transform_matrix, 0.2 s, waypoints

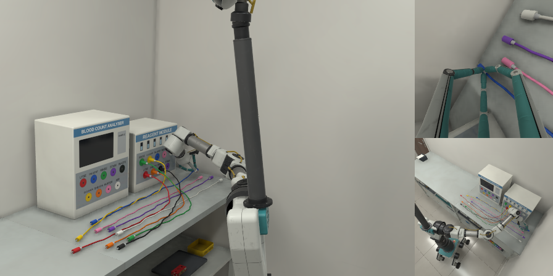R 410 -973 938, -25 -75 -62, 20 58 -79, 5, tips 0 -8 198, 8 4 199, -9 4 199. Base. Camera -2 1280 1660, 15 -96 -23, -98 -17 6
matrix: -0.949 0.199 -0.246 0.410 0.317 0.584 -0.747 -0.973 -0.005 -0.787 -0.617 0.938; gripper: 0.005; thumb: 0.000 -0.008 0.198; index: 0.008 0.004 0.199; middle: -0.009 0.004 0.199
base: 0.000 0.000 0.000

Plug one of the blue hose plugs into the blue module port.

matrix: -0.949 0.198 -0.247 0.412 0.316 0.584 -0.747 -0.969 -0.004 -0.787 -0.617 0.948; gripper: 0.000; thumb: 0.000 -0.004 0.197; index: 0.001 0.000 0.197; middle: -0.002 0.001 0.197
